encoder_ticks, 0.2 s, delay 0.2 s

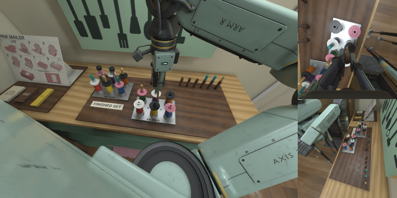R joints 50 116 -53 123 -47 103 -34, 493 121 244, 1 -1 -100, -86 -52 0, 11. Torso joints 612. Base. Head 26 52. Camera 223 33 515, 55 27 -79, 44 -90 0
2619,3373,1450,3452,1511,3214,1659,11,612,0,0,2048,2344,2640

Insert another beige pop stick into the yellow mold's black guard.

2610,3366,1456,3478,1523,3203,1693,0,612,0,0,2048,2344,2640
